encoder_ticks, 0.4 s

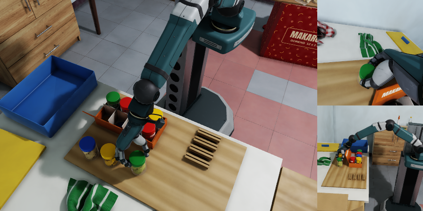R joints 86 53 69 25 40, 149 -722 872, 39 -2 -92, -45 -88 -17, 48, tips 16 15 124, 21 78 125, 4 79 125. Torso joints 578. Base. Camera 429 -975 1632, -37 49 -79, 79 61 0
3022,2650,2838,2329,2506,48,16,15,124,21,78,125,4,79,125,578,0,0,2048

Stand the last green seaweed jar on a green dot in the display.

3021,2590,2816,2411,2507,33,16,35,121,20,65,123,5,71,123,578,0,0,2048
